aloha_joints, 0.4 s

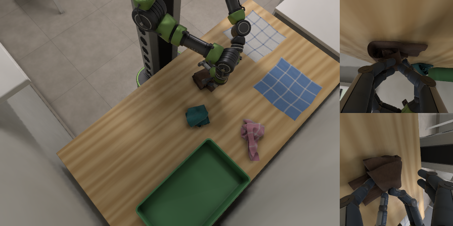R joints -21 -3 85 -1 -80 -147, 328 -81 845, -60 12 -79, -77 16 61, 92, tips 0 -56 145, 12 54 147, -12 53 147. L joints -18 -13 76 81 -31 147, 349 -43 830, -14 -79 -60, 99 -17 0, 4, tips 0 11 146, 12 -10 147, -12 -10 147. Torso joints 784. Base. Camera 587 -572 1750, -24 23 -94, 68 73 1
[-0.319, -0.227, 1.331, 1.408, -0.543, 2.568, 0.03, 0.000, 0.011, 0.146, 0.012, -0.010, 0.147, -0.012, -0.010, 0.147, -0.361, -0.059, 1.491, -0.020, -1.401, -2.573, 0.73, 0.000, -0.056, 0.145, 0.012, 0.054, 0.147, -0.012, 0.053, 0.147, 0.784, 0.000, 0.000, 0.000]

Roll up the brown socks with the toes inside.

[-0.319, -0.226, 1.330, 1.408, -0.543, 2.569, 0.03, 0.000, 0.011, 0.146, 0.012, -0.010, 0.146, -0.012, -0.010, 0.147, -0.487, -0.212, 1.648, -0.227, -1.186, -2.388, 0.73, 0.000, -0.056, 0.145, 0.012, 0.054, 0.146, -0.012, 0.054, 0.147, 0.784, 0.000, 0.000, 0.000]
